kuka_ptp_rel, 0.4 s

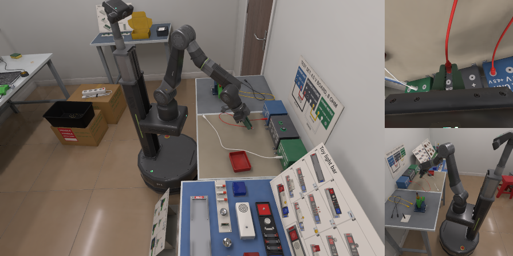R joints 16 31 88 9 28 -15, 616 -208 865, 55 -8 -83, 14 99 -1, 10. Torso joints 304. Base. Camera 563 -1129 1699, -21 70 -68, 97 23 -6

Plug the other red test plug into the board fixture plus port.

PTP_REL {A1 -0.27, A2 4.98, A3 -9.24, A4 12.22, A5 8.62, A6 -23.45}
GRIP(0.4)
